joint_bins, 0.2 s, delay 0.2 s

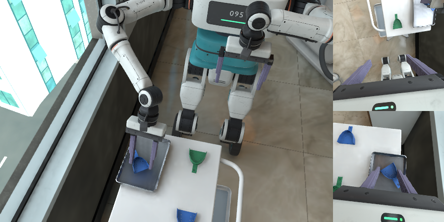R joints 98 37 -118 88 -110 52 -114, 626 -231 819, 46 -3 -89, -7 -100 0, 63. L joints 113 22 -85 104 -66 98 -96, 370 46 1046, 0 0 -100, 0 -100 0, 128. Torso joints 316. Camera 1099 -46 1782, -59 -12 -79, -23 97 2

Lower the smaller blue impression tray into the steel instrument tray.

125 126 128 123 130 127 126 120 128 128 128 128 128 128 128 255 128
